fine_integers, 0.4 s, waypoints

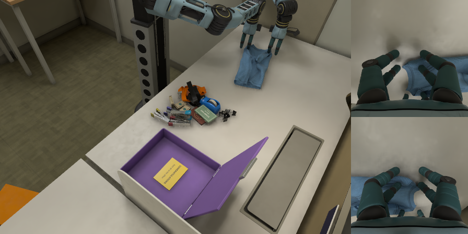R 380 177 778, -3 5 -100, -16 99 5, 37, tips 19 -27 131, 19 26 131, -19 27 131, -19 -26 131. L 527 202 778, 2 0 -100, 3 -100 0, 40, tips 19 28 131, 19 -28 131, -19 -28 131, -19 28 131. Base. Camera 611 -1036 1563, -31 56 -77, 88 48 0
38050,17701,77799,2466,-31083,-813,3660,1865,-2662,13106,1857,2618,13093,-1857,2660,13088,-1857,-2620,13101,52654,20219,77756,-31373,-533,-312,3983,1868,2808,13091,1857,-2795,13103,-1857,-2788,13123,-1857,2778,13133,0,0,0

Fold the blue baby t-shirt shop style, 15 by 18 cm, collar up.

38087,17667,76998,2458,-31090,-828,3677,1865,-2659,13127,1857,2641,13123,-1857,2680,13123,-1857,-2614,13129,52675,20251,77040,-31370,-536,-332,4033,1868,2834,13125,1857,-2833,13109,-1857,-2826,13129,-1857,2816,13139,3,14,5
